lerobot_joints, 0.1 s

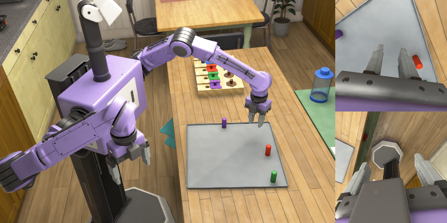R joints 160 70 55 112 0 -145 123, 375 -330 340, 0 0 -100, -41 -91 0, 94. L joints 131 -10 -17 78 41 -67 -103, 590 280 103, -1 1 -100, 97 -25 -1, 33. Torso joints 709. Base. Camera 824 -863 1082, -39 68 -62, 89 45 -8
{"right_j1.pos": 159.7, "right_j2.pos": 70.2, "right_j3.pos": 54.9, "right_j4.pos": 112.0, "right_j5.pos": -0.1, "right_j6.pos": -145.4, "right_j7.pos": 123.0, "right_grip.pos": 100, "left_j1.pos": 130.9, "left_j2.pos": -10.0, "left_j3.pos": -16.8, "left_j4.pos": 78.2, "left_j5.pos": 40.9, "left_j6.pos": -67.2, "left_j7.pos": -102.8, "left_grip.pos": 35, "t1.pos": 708.9, "forward.pos": 0.0, "left.pos": 0.0, "turn_left.pos": 0.0}

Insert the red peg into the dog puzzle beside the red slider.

{"right_j1.pos": 159.7, "right_j2.pos": 70.2, "right_j3.pos": 54.9, "right_j4.pos": 112.0, "right_j5.pos": -0.1, "right_j6.pos": -145.4, "right_j7.pos": 123.0, "right_grip.pos": 100, "left_j1.pos": 122.7, "left_j2.pos": -11.7, "left_j3.pos": -14.8, "left_j4.pos": 61.9, "left_j5.pos": 41.9, "left_j6.pos": -75.0, "left_j7.pos": -91.6, "left_grip.pos": 35, "t1.pos": 708.9, "forward.pos": 0.0, "left.pos": 0.0, "turn_left.pos": 0.0}
